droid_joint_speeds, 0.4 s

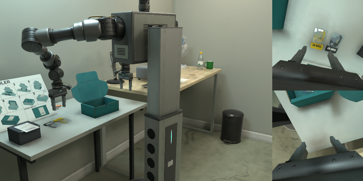R joints 83 17 -117 116 -66 -18 90, 388 -139 131, 0 0 -100, 99 10 0, 82. L joints 81 53 -120 106 -55 -15 -22, 415 388 94, 0 0 -100, -31 95 0, 72. Torso joints 885. Base. Camera -986 1016 568, 71 -66 -25, -68 -74 0

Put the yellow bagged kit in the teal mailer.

[0.00, 0.00, 0.00, 0.00, 0.00, 0.00, 0.00, 0.26, -0.31, -0.08, -0.02, -0.17, 0.27, -0.14, -0.16, 0.34, 0.000, 0.000, 0.000, 0.000]
